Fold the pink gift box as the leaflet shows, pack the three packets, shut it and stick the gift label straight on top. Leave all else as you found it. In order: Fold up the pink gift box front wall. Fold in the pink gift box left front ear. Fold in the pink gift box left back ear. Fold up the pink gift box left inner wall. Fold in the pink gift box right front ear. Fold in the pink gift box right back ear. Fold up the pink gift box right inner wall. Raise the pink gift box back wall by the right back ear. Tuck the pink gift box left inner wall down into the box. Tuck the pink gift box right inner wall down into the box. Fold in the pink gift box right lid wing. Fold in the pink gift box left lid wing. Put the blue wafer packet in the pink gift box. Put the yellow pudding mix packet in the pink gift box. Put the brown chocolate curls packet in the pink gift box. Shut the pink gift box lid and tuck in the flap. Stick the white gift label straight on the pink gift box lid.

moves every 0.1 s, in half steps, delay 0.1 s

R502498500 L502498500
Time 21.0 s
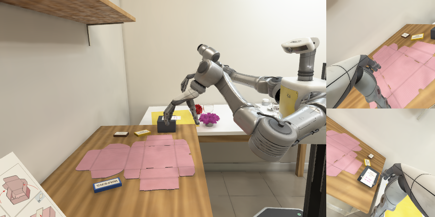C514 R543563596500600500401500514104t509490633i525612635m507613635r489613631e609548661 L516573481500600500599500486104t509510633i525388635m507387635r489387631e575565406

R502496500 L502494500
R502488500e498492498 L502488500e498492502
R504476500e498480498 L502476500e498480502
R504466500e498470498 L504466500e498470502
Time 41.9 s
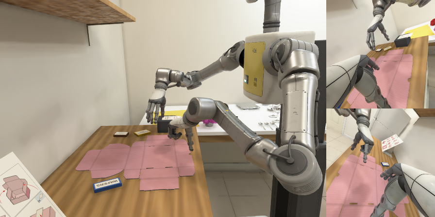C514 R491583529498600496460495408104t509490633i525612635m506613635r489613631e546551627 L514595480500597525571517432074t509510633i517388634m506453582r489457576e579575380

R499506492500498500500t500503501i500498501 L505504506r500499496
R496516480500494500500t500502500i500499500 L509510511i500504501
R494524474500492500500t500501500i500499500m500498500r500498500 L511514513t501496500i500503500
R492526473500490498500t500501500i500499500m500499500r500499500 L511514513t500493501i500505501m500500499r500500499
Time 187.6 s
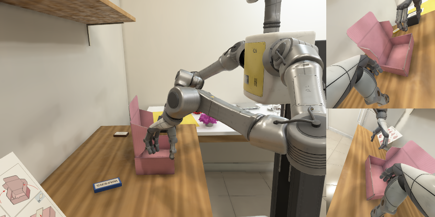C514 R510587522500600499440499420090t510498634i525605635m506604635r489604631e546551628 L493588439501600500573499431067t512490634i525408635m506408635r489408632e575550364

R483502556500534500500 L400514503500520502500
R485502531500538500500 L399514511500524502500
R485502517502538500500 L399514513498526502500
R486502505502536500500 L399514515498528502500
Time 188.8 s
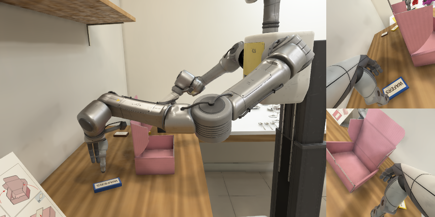C514 R501588535500600499404500472090t510498634i525604635m506604635r489604631e551561625 L440597442502600499539499408067t512490634i525408635m506408635r489408632e531544396

hold
hold
hold
R502500500 L504496502
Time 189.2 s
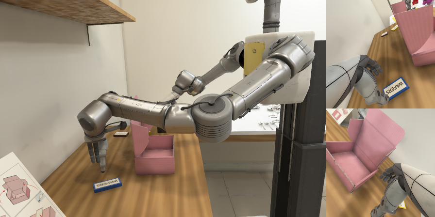C514 R501588535500600500404500473090t510498634i525604635m506604635r489604631e550561625 L439597442501600499539499408067t512490634i525408635m506408635r489408632e531544397

R502500498
hold
hold
hold
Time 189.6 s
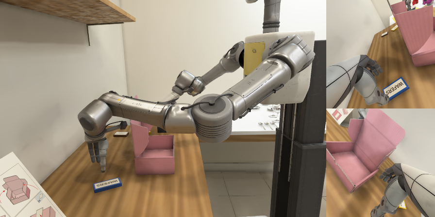C514 R501588535500600500404500473090t510498634i525604635m506604635r489604631e550561625 L440597442501600499539499408067t512490634i525408635m506408635r489408632e531544396

hold
L512530503
L520562504t500499500i500502500m500501500r500501500
L518572502t500496500
L512560501t500499500i500501500
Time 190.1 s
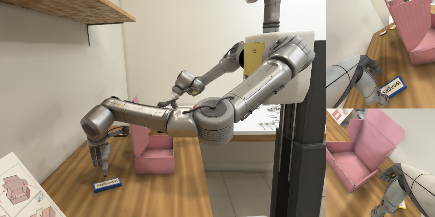C514 R501588535500600500404500473090t510498634i525604635m506604635r489604631e550561625 L441604442501600499539499408066t512490634i525408635m506408635r489408632e533548397

L510552501t500499500i500501500r500502500
L506542501t500495500i500504500m500502500r500506500
L502526502t500499500i500501500r500501500
L502514500t501496500i500504500m500505500r500503500
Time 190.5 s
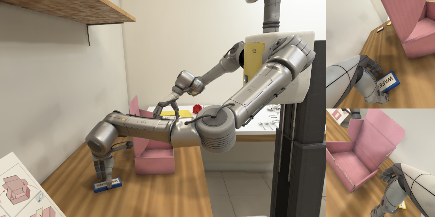C514 R501588535500600500404500473090t510498634i525604635m506604635r489604631e550561625 L443615443501600499539499408062t512488634i525410635m506409635r489411632e534553399

Lt501496500i500505500m500505500r500505500
Lm500505500r500505500
Lt501496500i500505500m500505500r500505500
Lt501496500i500505500m500505500r500505500
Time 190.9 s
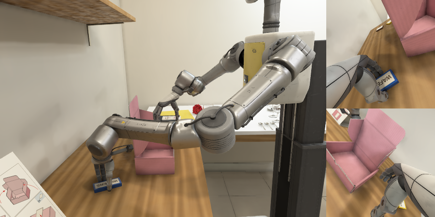C514 R501588535500600500404500473090t510498634i525604635m506604635r489604631e550561625 L443617443501600499539499408052t513483634i525416635m506415635r489416632e534554400

Li500505500m500505500r500506500
Lt501496500i500505500m500505500r500506500
Lt500501500i500505500m500505500r500506500
Li499500500m500505500r500500499
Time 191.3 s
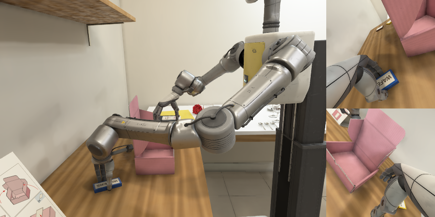C514 R501588535500600500404500473090t510498634i525604635m506604635r489604631e550561625 L443617443501600499539499408044t514480634i525421636m506421635r489422632e534554400

Lt500497500i500501500m500500499r500501499
L504494500t501491499i500503499m500499499r500501500
L504478500t501486498i500506499m500501499r500501500
L502456502t501487498i499507499
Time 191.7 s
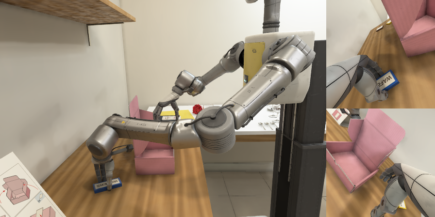C514 R501588535500600500404500473090t510498634i525604635m506604635r489604631e550561625 L443617443501600499539499408043t513480634i525422636m506422635r489423631e534554400

L502430502t501487498i499507499m500504500r500503499
L502418500t501488498
L502434500t501489498i500508498
L502460502t501488498
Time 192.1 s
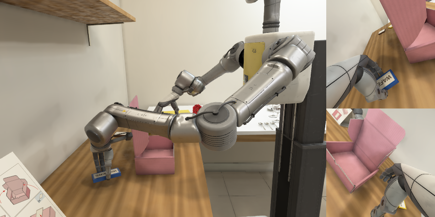C514 R501588535500600500404500473090t510498634i525604635m506604635r489604631e550561625 L443605443501600499539499408040t514478634i525423636m506423635r489423631e534549396

L502484502t501488498
Lt501488498i499506499
Lt501488498
Lt501488498
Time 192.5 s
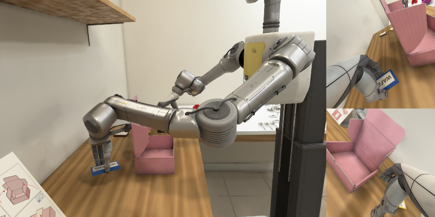C514 R501588535500600500404500473090t510498634i525604635m506604635r489604631e550561625 L443600443501600499539499408040t514479634i525423635m506423635r489423631e534547395

L510496501500496502500t501488498
L548494498500484502500t501488498
L590490492500470500500t501488498
L614486490500464500500t501488498
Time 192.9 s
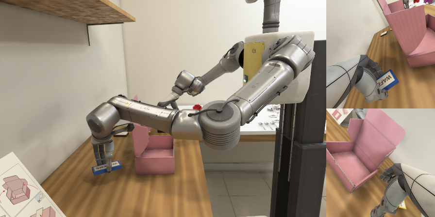C514 R501589535500600500404500473090t510498634i525604635m506604635r489604631e550561625 L446599443500600499544499410040t514479634i525423635m506423635r489423631e538549391

L618486491502462500500t501488498
L616488494502462500500t501488498
L612488496500464500500t500488498
L612488494500464498500t500488498
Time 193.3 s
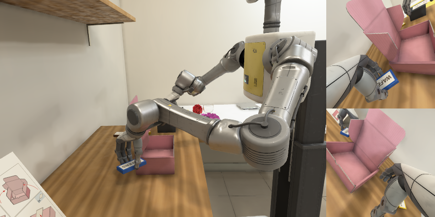C514 R501588535500600500404500473090t510498634i525604635m506604635r489604631e550561625 L470597441500600499566500425040t514479634i525423635m506423635r489423631e559554374

L612488496500462498500t500488498
L611486504500462498500t500488498
L604486523500464498500t500488498
L579486555500468500500t500488498
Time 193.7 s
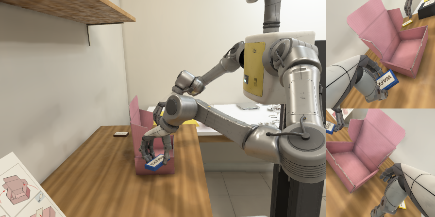C514 R501588535500600500404500473090t510498634i525604635m506604635r489604631e550561625 L493594441500600499584500446040t514479634i525423635m506423635r489423631e578558367

L548486586500474500500t500488498
L513490605500482498500t500488498
L488492610500486498500t500488498
L461498602498490498500t500488498
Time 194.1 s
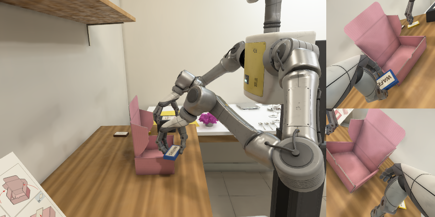C514 R501588535500600500404500473090t510498634i525604635m506604635r489604631e550561624 L504592456500600500593500464040t514479634i525423635m506423635r489423631e575571378

L442508590498494500500t500488498
L434528574500496500500t500488498
L441552560t500488498
L461580536t500488498
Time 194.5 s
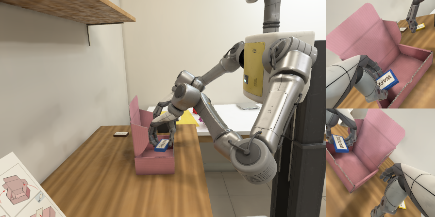C514 R501588535500600500404500473090t510498634i525604635m506604635r489604631e550561624 L493594475501600499595499469040t514479634i525423635m506423635r489423631e558577397

L483594516t500488498
L496586502t500488498e533524505
L502566498t500491498i500505499m500502499r500502500e526516500
L502536496t500497500i500502500m500501500r500501500
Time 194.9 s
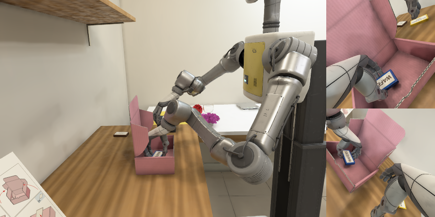C514 R501588535500600500404500473090t510498634i525604635m506604635r489604631e550561624 L487612481501600499595498469040t514479634i525423635m506423635r489423631e560582403

Lt500501500i500499500m500499500r500499500
L502500498500498502500
Li500499500m500499500r500499500
Lt500501500i500499500m500499500r500499500
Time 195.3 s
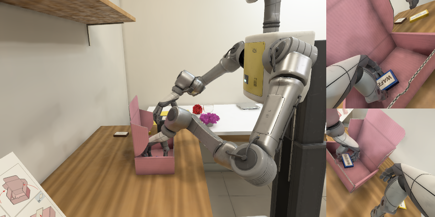C514 R501588535500600500404500473090t510498634i525604635m506604635r489604631e550561625 L487616481500600499595499470043t513481634i525422636m506422636r489422631e562583402

Lt500502500i500497500m500497500r500497500
Lt499506500i500493500m500493500r500492500
Lt499505500
Lt500502500
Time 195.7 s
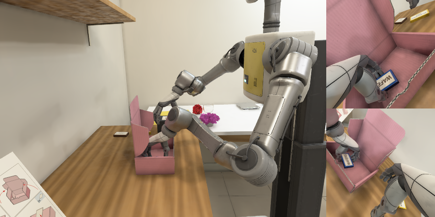C514 R501588535500600500404500473090t510498634i525604635m506604635r489604631e550561625 L487616481500600499595500470049t513483634i525418636m506418636r489419631e562584403

hold
hold
Lt500499500
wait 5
L502498498
hold
hold
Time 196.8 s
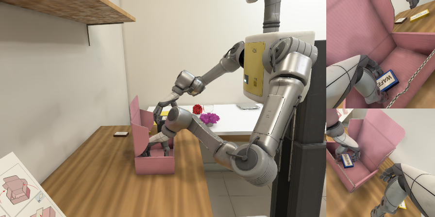C514 R501588535500600500404500473090t510498634i525604635m506604635r489604631e550561625 L487616480500600499595500470054t513485634i525414636m506414636r489414631e562584402

hold
R475502534500488500500t500498500i500502500m500502500r500502500 L504458498
R446506567500476500500t500499500i500501500m500501500r500501500 L506416497
R433508586500472500500t499496500i500504500m500504500r500504500e533426573 L510398499
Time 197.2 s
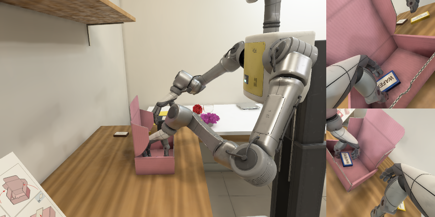C514 R499589537500600500405500470091t510498634i525604635m506605635r489605631e552559627 L488614480500600499595500470054t513485634i525414636m506414636r489414631e561583402

R433508586498472502500t500499500i500501500m500501500r500501500e528426562 L520404498
R431506586498472502500t499496500i500504500m500504500r500504500e522432548 L547424492500502498500
R431506584500474502500t500499500i500501500m500501500r500502500 L571446482500504498500
R433508580500480502500t499496500i500504500m500504500r500504500 L568470454500512500500
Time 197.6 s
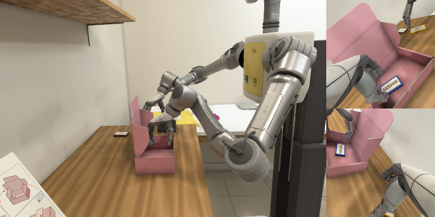C514 R483592557500600500414500448099t509493634i525609635m506608636r489608631e557544640 L494593479500600499595500469054t513484634i525414636m506414636r489414631e556578400

R433510578500486502500t500499500i500501500m500502500r500502500 L552484427500522500500e552466411
R428516575500500500500t500497500i500502500m500503500r500503500 L530494407500528498500
R432522568500512500500 L511496401500528498500
R450518549500514502500 L495496400500522498500
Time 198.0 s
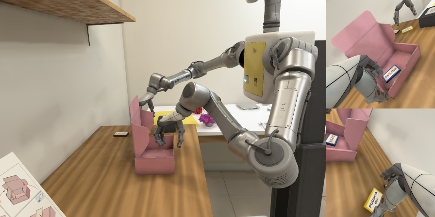C514 R468595574501600500418500443104t509490633i525612635m507611636r489612631e557536643 L503590464500600499589500455054t513484634i525414636m506414636r489414631e567572384

R474510528500510502500 L483494401
R493504511 L470492406500496500500
R500500502 L458490411500486500500
L450492416500478500500
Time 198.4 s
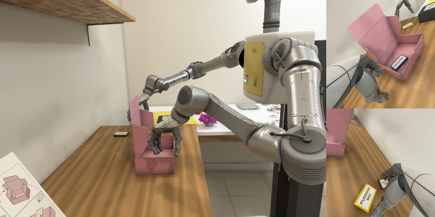C514 R462597579500600499415500448104t509490633i525612635m507612636r489613631e556537642 L499589446500600499586499449054t513484634i525414636m506414636r489414631e577559368

L449492422500474500500
L463494445500480502500
L479494468498488502500
L493496487
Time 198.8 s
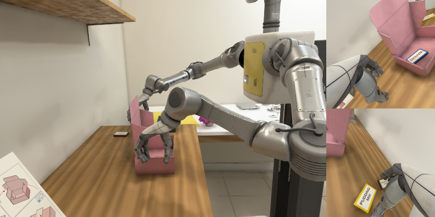C514 R462597579500600500415500448104t509490633i525612635m507612636r489613631e556537642 L489588429501600500593499464054t513484634i525414636m506414636r489414631e579555365

hold
L502498502500498500500
hold
hold
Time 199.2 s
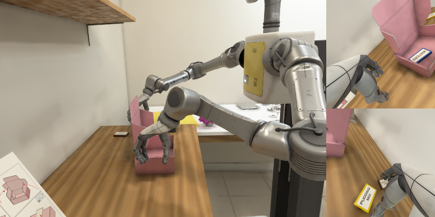C514 R462597579500600500415500448104t509490633i525612635m507612636r489613631e556537642 L488588428501600500594499466054t513484634i525414636m506414636r489414631e579555364

R505530493
R511562487t500501501i500499501m500499500r500499500
R511572487t500503501
R507562491t500508502i500496501m500498500r500497500
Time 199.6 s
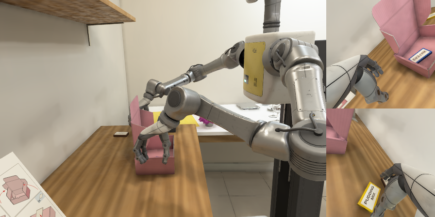C514 R463606577500600500415500448104t509491633i525611635m507611636r489612631e556541641 L488588428501600499594499466054t513484634i525414636m506414636r489414631e579555365

R505550493t500501500i500499500m500498500
R504542498t500502500i500502499m500499500r500496500
R502528500t500505501i500502499m500499500r500496500
R502514502t500501500i500504499m500498500r500498500
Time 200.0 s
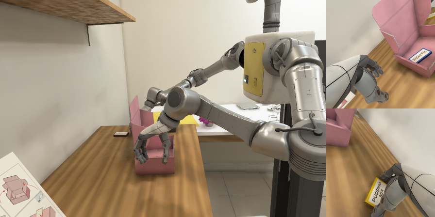C514 R463616576500600500415500448097t509495634i525605637m506610635r489608631e557548638 L488588428501600499594499466054t513484634i525414636m506414636r489414631e579555365

Rt500502500i500503499m500495500r500496500
R502500500t500500499i500503498r500495500
Rt500501499m500495500
Rt500502499i500498499m500495500r500495500
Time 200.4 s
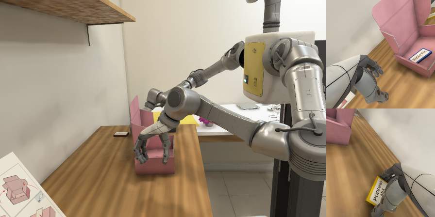C514 R463618576500600500415500448093t510498634i525607636m506606635r489604631e557549638 L488588428501600499594499466054t513484634i525414636m506414636r489414631e579555365

Rt501503500i500496500m500495500r500495500
R502498500500498500500t501505500i500495500m500495500r500495500
Rt501505500i500495500m500495500r500495500
Rt500499500i500495500m500495500r499500500
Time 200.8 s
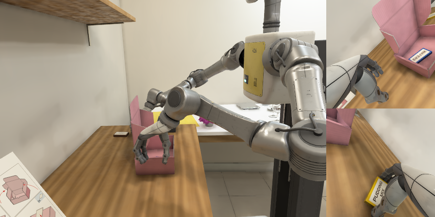C514 R463618576500600500415500447084t510501634i524602635m506600635r489599631e557549637 L488588428501600499594499466054t513484634i525414636m506414636r489414631e579555365

Rt500499500i500495500m501500500
R502494500i500495500m500501500r500501500
R504478500i500495500
R502456500t500504501i500499500m500499500r501499500
R502430500t500510501i500497500m500497500
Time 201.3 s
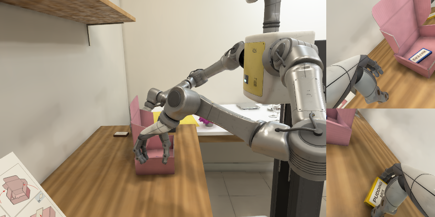C514 R463617576500600500415500447083t510499633i525597635m507599635r488599631e557548638 L488588428501600499594499466054t513484634i525414636m506414636r489414631e579555365

R502418500t501514501i500495501m500496500r500498500
R502434500t500513501i500493501m500496500r500498500
R502462500t500512501i500492501m500495500
R502484500t500511500r500498500
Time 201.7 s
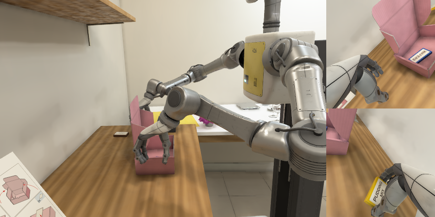C514 R464602576500600500415500447080t511502634i525598636m507598635r489598631e557541641 L488588428501600499594499466054t513484634i525414636m506414636r489414631e579555365

Rt500511500r500498500
Rt500511500i499493500
Rt500511501r500498500
R505498493500502500500t500511501
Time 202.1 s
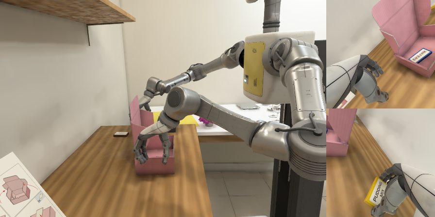C514 R464600576500600500415500447079t511502634i525596636m507597636r489597631e556540641 L488588428501600499594499466054t513484634i525414636m506414636r489414631e579555365

R518498458500514500500t500512501
R533498419500526500500t500512500m500497499
R543496396500532500500t500512500e480564456
R547494395500532500500t500512500e475562448
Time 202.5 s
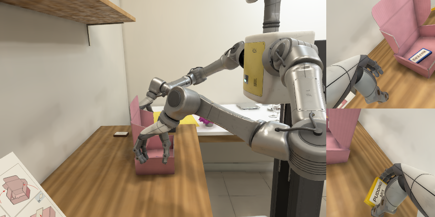C514 R468600565500600500409500458079t511502634i525596636m507597635r489596631e556545639 L488588428501600499594499466054t513484634i525414636m506414636r489414631e579555365

R556492403500526500500t499512501m500497500e477558448
R564488410500518500500t499512501e480550452
R575480419500510500500t499512501
R582476428t499512500
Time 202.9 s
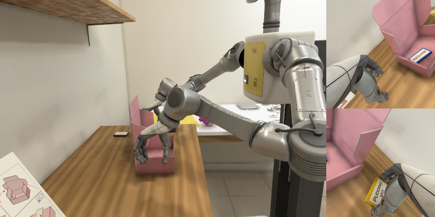C514 R480598545500600499403500475079t511502634i525596636m507597635r489597631e552558629 L488588428501600499594499466054t513484634i525414636m506414636r489414631e579555365

R586476432t499512500
R586476432t499511500
R584476430502500498500t499511501
R578478427502502498500t499511501
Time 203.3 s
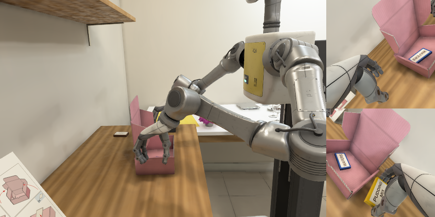C514 R498593530499600499403499476079t511502634i525596636m507597635r489596631e550565620 L488588428501600499594499466054t513484634i525414636m506414636r489414631e579555365

R549486415502512498500t499512501e455534404
R510496407500522498500t499512500e447530382
R466504411500528498500t499512500e447518382
R435512427502528500500t499512500
